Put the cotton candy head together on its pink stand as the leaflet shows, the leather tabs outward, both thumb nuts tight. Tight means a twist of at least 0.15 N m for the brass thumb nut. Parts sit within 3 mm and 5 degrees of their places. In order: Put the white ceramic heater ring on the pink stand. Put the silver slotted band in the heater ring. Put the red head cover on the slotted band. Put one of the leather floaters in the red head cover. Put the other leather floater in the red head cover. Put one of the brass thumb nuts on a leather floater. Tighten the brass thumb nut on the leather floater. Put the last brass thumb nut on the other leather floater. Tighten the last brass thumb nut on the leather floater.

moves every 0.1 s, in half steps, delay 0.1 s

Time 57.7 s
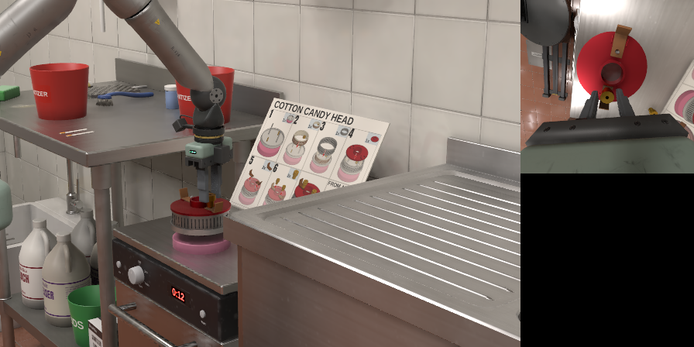C515 R474636705500600500536500593032e419514672

R500500500500434500500
R500500500502478500500
hold
hold
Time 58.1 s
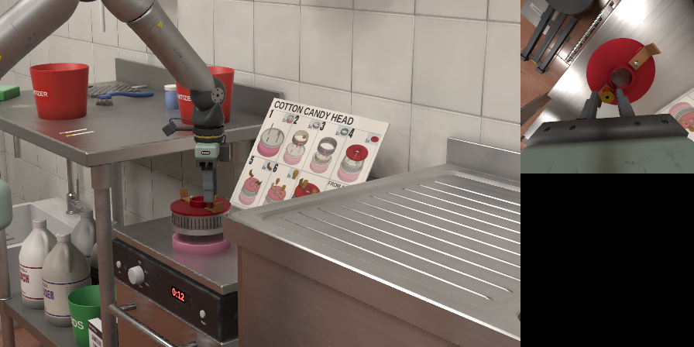C515 R474636705500600500506500600032e420515668

R500500500500502500479
hold
hold
hold
R500500500500508500500
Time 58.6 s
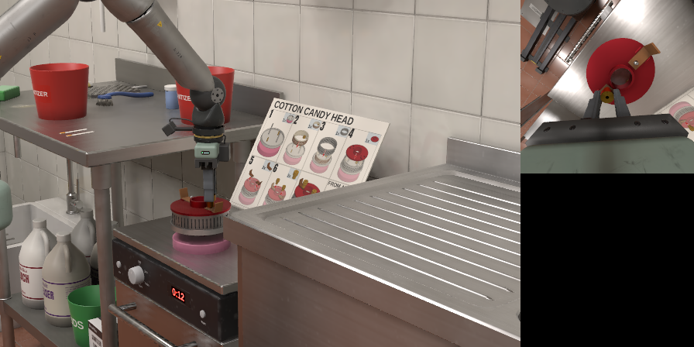C515 R474636705500600500507500600023e420515668

R500500500500550500500
R500500500498594500500
R500502500498612500500
R500502500500616500500
